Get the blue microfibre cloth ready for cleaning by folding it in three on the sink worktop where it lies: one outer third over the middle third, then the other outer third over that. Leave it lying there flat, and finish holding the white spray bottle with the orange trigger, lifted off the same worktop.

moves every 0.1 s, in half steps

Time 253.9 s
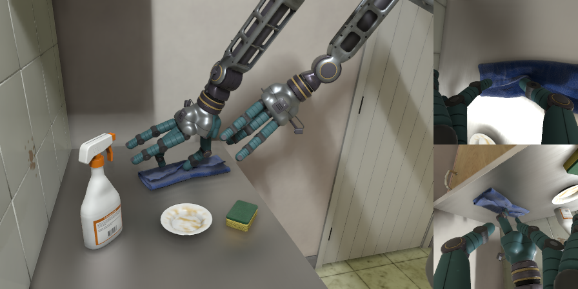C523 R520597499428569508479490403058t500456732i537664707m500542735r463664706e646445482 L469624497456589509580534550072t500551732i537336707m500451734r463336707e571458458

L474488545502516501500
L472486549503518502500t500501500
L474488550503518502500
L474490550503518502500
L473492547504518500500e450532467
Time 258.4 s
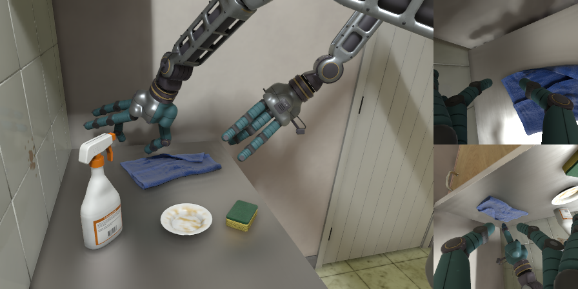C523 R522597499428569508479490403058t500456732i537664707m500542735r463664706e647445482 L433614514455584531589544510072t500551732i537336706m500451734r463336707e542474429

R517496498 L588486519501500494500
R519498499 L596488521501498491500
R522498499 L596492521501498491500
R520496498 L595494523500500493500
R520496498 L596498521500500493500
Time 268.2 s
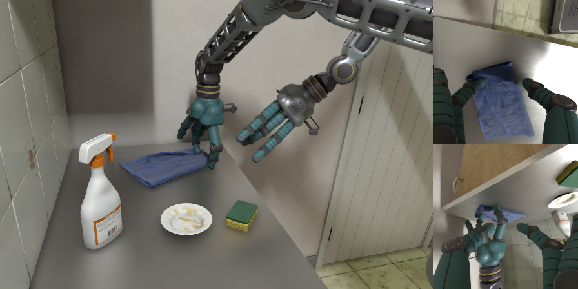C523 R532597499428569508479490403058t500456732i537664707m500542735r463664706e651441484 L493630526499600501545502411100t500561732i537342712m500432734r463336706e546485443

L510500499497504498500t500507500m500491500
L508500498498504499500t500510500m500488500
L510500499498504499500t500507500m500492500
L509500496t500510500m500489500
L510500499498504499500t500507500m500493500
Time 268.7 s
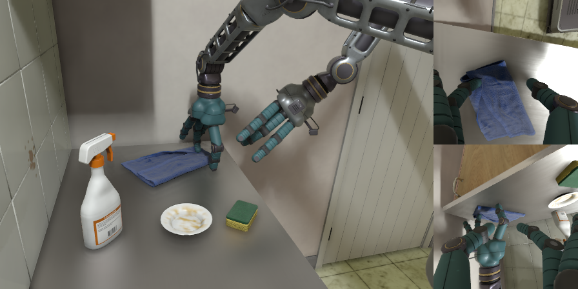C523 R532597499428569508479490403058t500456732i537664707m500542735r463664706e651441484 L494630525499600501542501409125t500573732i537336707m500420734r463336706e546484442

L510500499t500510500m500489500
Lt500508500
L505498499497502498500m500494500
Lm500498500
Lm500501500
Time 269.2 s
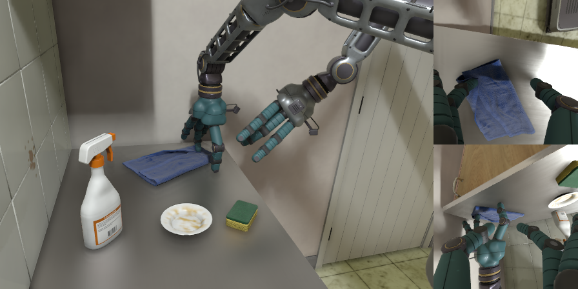C523 R532597499428569508479490403058t500456732i537664707m500542735r463664706e651441484 L495630525500600501540501409143t500582732i537336707m500411734r463336706e546484442

L505500499m500503500
Lm500504500
Lm500505501
Lm500506501
Lm500507501
Lm500508501
Lm500508501
Lm500508501
L504500498498500499500m500508501
hold
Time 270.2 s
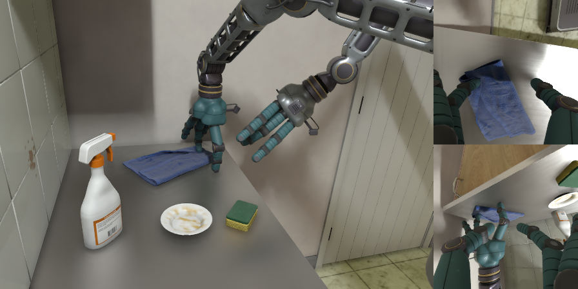C523 R532597499428569508479490403058t500456732i537664707m500542735r463664706e651441484 L495630526499600501540501409136t500583732i537336707m500419734r463336706e546484442

hold
L502500497t500501500m500502500
L501500498497498498500t500496500i500502501m500509500r500503503
L502500492497496498500t500499500i500500499m500502500r500500501
L506500482496494500500t500496500i500499499m500505500r500499500
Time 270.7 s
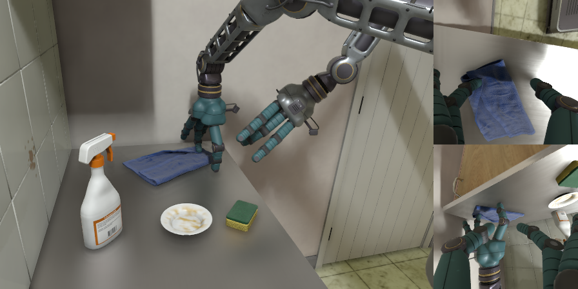C523 R532597499428569508479490403058t500456732i537664707m500542735r463664706e651441484 L494630525500600501542501409132t500582732i537337707m500421734r463336707e546484442

L506500473497494501500t500496500m500506500
L508500470498492499500t500494500m500506501
L507498467497492498500t500492500m500506501
L510498467497490498500t500495500m500506501
L509500468497490498500t500493500m500505500
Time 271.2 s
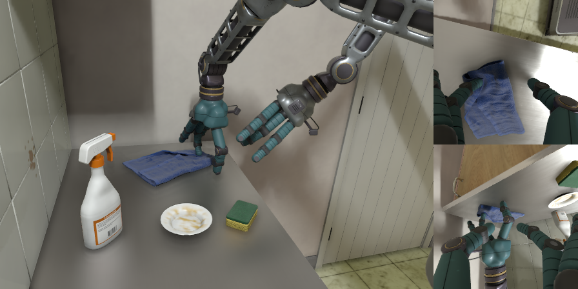C523 R532597499428569508479490403058t500456732i537664707m500542735r463664706e651441484 L496630518499600501548502412121t500574732i537336706m500425735r463337708e545479438

L508500470497490498500t500493500m500508500
L508500474497490498500t500493500m500511500
L506498478497490498500t500497500i500504503m500513500r500501501
L505498484497492498500i500501500m500502501r500499499
L505500491497492498500t500496500i500499499m500504501
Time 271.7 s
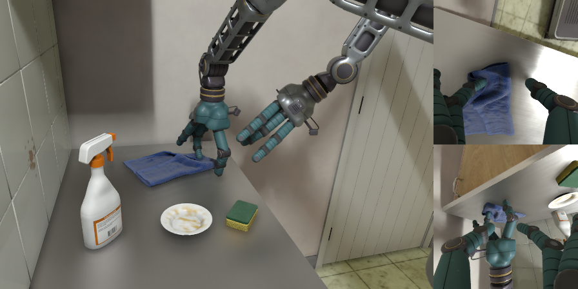C523 R532597499428569508479490403058t500456732i537664707m500542735r463664706e651441484 L497629514499600501554502416106t500568732i537339709m500434734r463337708e545475436

L505496499497492498500m500505500
L502490501497494498500t500495500m500508500
L501482503498496499500t500495500m500510500
L501474505t500495500m500506500
L500472507500498500500t500495500m500505500
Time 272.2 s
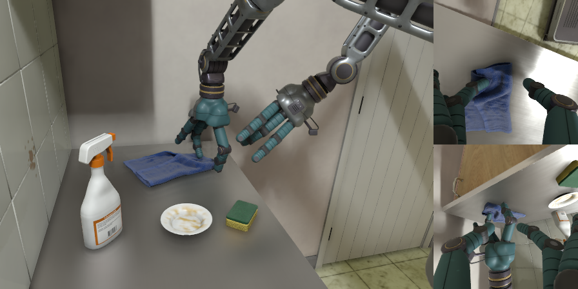C523 R532597499428569508479490403058t500456732i537664707m500542735r463664706e651441484 L496626515500600501558501419091t500561732i537336706m500442735r463338709e546474436

L499478506502498501500t500495500m500505500
L498486503t500495500m500505500
L498492503t500495500m500505500
L500496504502500501500t500495500m500505500
L500496504t500495500m500505500
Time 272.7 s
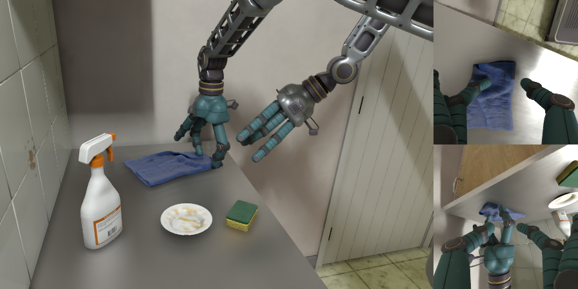C523 R532597499428569508479490403058t500456732i537664707m500542735r463664706e651441484 L495625516499600502559502419077t500554732i537336706m500449735r463338709e546473436

L501496503502500504500t500495500m500505500
L500494504t500495500m500505500
L500494504t500495500m500505500
L500494504502500501500t500494500m500505500
L501496503503500502500t500494500m500505500
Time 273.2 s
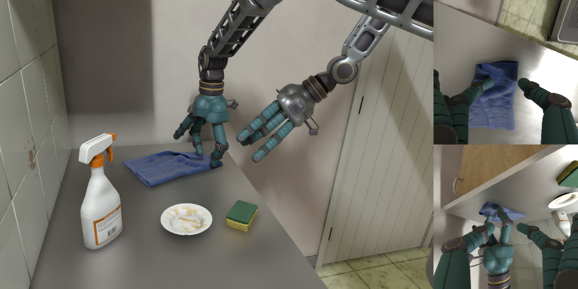C523 R532597499428569508479490403058t500456732i537664707m500542735r463664706e651441484 L495625518498600503559504419062t500547732i537336706m500457735r463338709e546473436

L499496502t500494500m500505500
L498496503503500502500t500494500m500505500
L500496504503500502500t500495499i500502501m500506499r500499499
L501500503504500505500t500487497i500508507m500519495r500503502
L501504503t500495500i500499499m500504500r500498498
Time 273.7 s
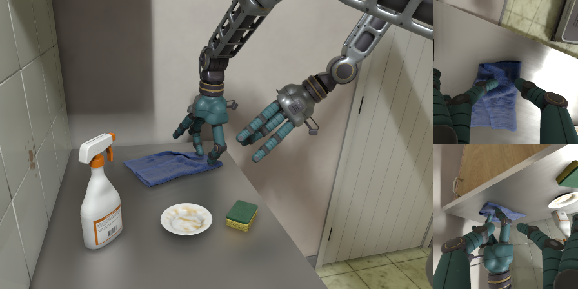C523 R532597499428569508479490403058t500456732i537664707m500542735r463664706e651441484 L493625519495600506559508419036t500536731i537340710m500472732r463343713e546472436

L500506504503500502500t500496501i500497498m500501502
L498508503t500500501i500497497m500499501
L498510503503500502500t500490497i500506505m500515495r500499499
L500510504t500496500i500500499m500503500r500496496
L501508503t500495499i500499500m500505499r500497497
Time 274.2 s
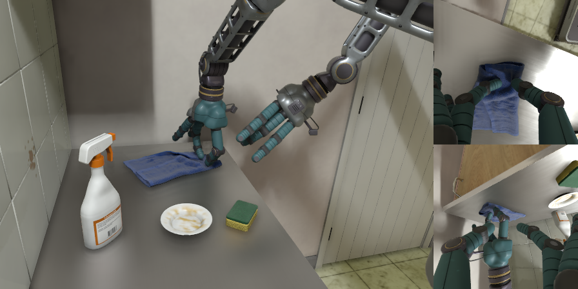C523 R532597499428569508479490403058t500456732i537664707m500542735r463664706e651441484 L492628520495600508558510419025t500530731i537339709m500476732r463342712e546474436

L502504501t500489497i500506505m500514496r500500499
L503504499t500484494i500510508m500523491r500506504
Lt500489497i500510508m500514495r500508507
Lt500510504i500492493m500483507r500493495
Lt500515506i500489491m500479508
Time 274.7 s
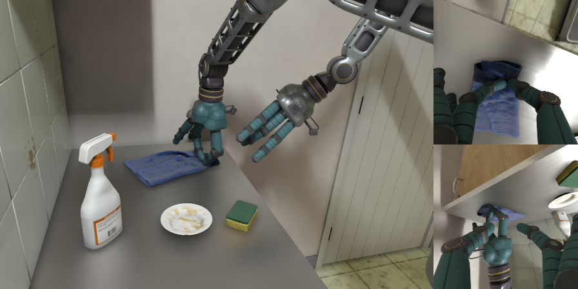C523 R532597499428569508479490403058t500456732i537664707m500542735r463664706e651441484 L492630520494599508558510419011t500523729i537342712m500483732r463347716e545475437

L505496499t500516506r500489491
Lt500513504r500491492
hold
Lt500509502
L503496499
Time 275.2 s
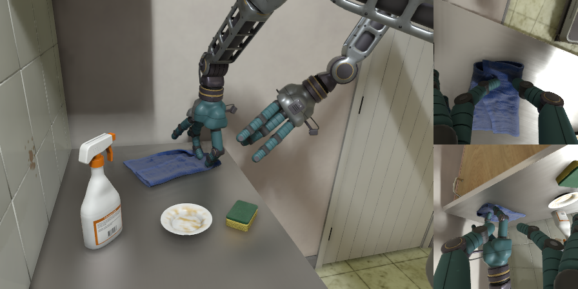C523 R532597499428569508479490403058t500456732i537664707m500542735r463664706e651441484 L492629521494599508558510419031t500532732i537336707m500473734r463336707e546475437

hold
Lt500505502
Lt500502501
Lt500501501
L505504496m500498500
L506508494497502498500t500501500
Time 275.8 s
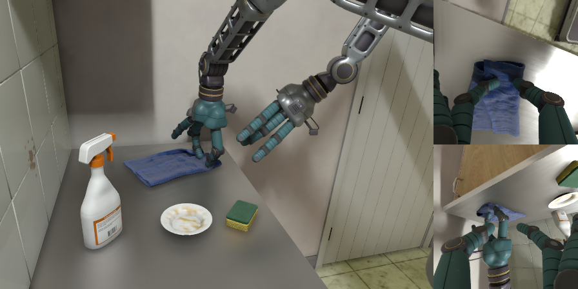C523 R532597499428569508479490403058t500456732i537664707m500542735r463664706e651441484 L492629520495600508558510419034t500534733i537336707m500472734r463336707e546475437

L507510492495502497500t500501500m500499500
Lt500501500
L505506496499502502500t500505500m500497500
L504506498499504502500t500506501
L503506499500506500500t500509501m500495500
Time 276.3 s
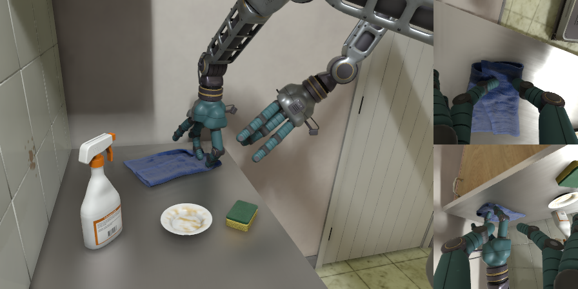C523 R532597499428569508479490403058t500456732i537664707m500542735r463664706e651441484 L493629520496600505556506418035t500532731i537336707m500469734r463336707e546477438

L503504499500506500500t500510502
L504504498500506500500t500513502m500494501
L505504499500506500500t500513502m500494501
L505504499500506500500t500515502m500492501
L507506500500506500500t500513502m500493500
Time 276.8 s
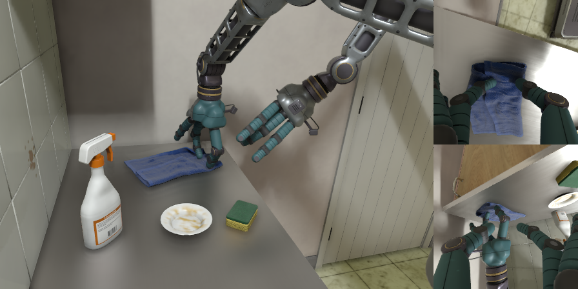C523 R532597499428569508479490403058t500456732i537664707m500542735r463664706e651441484 L493629521497600505552505415053t500542731i537336707m500461735r463336707e545478438

L507506500500504500500t500514502m500492500
L505506499500504500500t500512501m500494499
L505506499500504500500t500514501m500493500
L505506499499504502500t500512501m500494500
L505506499499504502500t500513501m500492500
